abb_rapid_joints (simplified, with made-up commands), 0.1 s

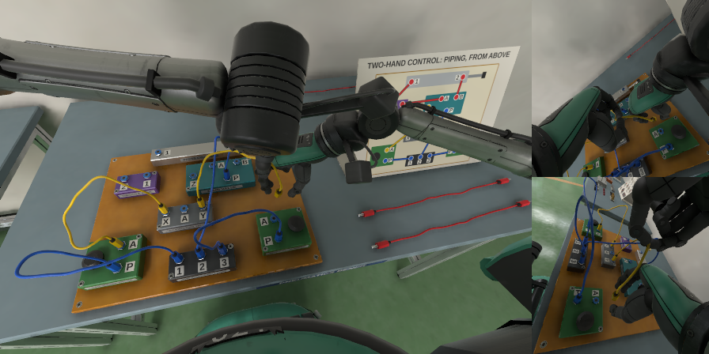R joints 44 67 -50 132 82 -55 -8, 354 -100 930, -8 10 -99, 43 90 6, 31, tips 15 23 125, 24 69 125, 6 70 125, -10 40 66, -22 39 60. L joints 103 17 -88 126 63 -101 106, 346 -57 1032, 0 0 -100, -100 0 0, 0, tips 18 -39 106, 19 -51 108, 7 -45 63, -10 -43 56, -22 -42 51. Torso joints 271. Base. Head -11 49. Camera 117 -15 1315, 57 -13 -81, -20 -98 2
T_ROB_R: MoveAbsJ [44.1,67.2,-50.5,131.9,82.5,-55.4,-8.4], v10, fine, tool0;
T_ROB_R: g_MoveTo 31.2;
T_ROB_R: Set_thumb [15.2,23.4,124.9];
T_ROB_R: Set_index [23.5,69.5,125.0];
T_ROB_R: Set_middle [6.1,69.7,124.8];
T_ROB_R: Set_ring [-10.0,40.2,66.1];
T_ROB_R: Set_little [-21.6,39.3,59.5];
T_ROB_L: MoveAbsJ [103.0,16.9,-88.4,126.3,62.6,-100.6,106.2], v10, fine, tool0;
T_ROB_L: g_MoveTo 0.0;
T_ROB_L: Set_thumb [17.8,-38.8,105.9];
T_ROB_L: Set_index [19.3,-51.4,107.9];
T_ROB_L: Set_middle [6.8,-45.0,62.6];
T_ROB_L: Set_ring [-10.2,-43.2,55.9];
T_ROB_L: Set_little [-21.9,-41.6,50.8];
Set_torso [271.4];
Set_base [0.0,0.0,0.0];
Set_head [-11.4,48.8];

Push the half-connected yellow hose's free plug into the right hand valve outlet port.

T_ROB_R: MoveAbsJ [43.7,67.4,-50.6,132.4,82.1,-55.1,-8.1], v40, fine, tool0;
T_ROB_R: g_MoveTo 31.4;
T_ROB_R: Set_thumb [15.4,23.3,124.9];
T_ROB_R: Set_index [23.5,69.6,125.0];
T_ROB_R: Set_middle [6.1,69.3,124.8];
T_ROB_R: Set_ring [-10.1,40.9,65.8];
T_ROB_R: Set_little [-21.2,39.7,59.4];
T_ROB_L: Set_thumb [18.4,-45.3,102.6];
T_ROB_L: Set_index [20.7,-44.6,103.4];
T_ROB_L: Set_middle [6.8,-44.3,63.2];
T_ROB_L: Set_ring [-10.7,-43.0,55.6];
T_ROB_L: Set_little [-21.1,-40.7,51.5];
